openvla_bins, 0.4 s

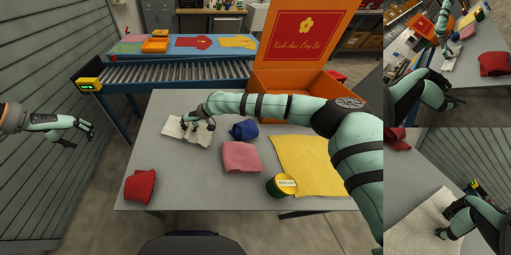R -13 7 587, -5 63 78, -95 -26 15, 28, tips 12 16 105, 18 56 105, 3 56 106. L -313 39 365, -1 64 77, -77 49 -41, 26, tips 13 -20 104, 17 -59 105, 3 -59 105. Base. Head 0 36. Camera 474, 0 -64 -77

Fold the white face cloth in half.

128 128 128 128 128 128 35 128 132 128 128 122 128 128 123 128 128 128 128 128 128 128 85 128 128 128 128 128 128 128 128 128 128 128 128 128 128
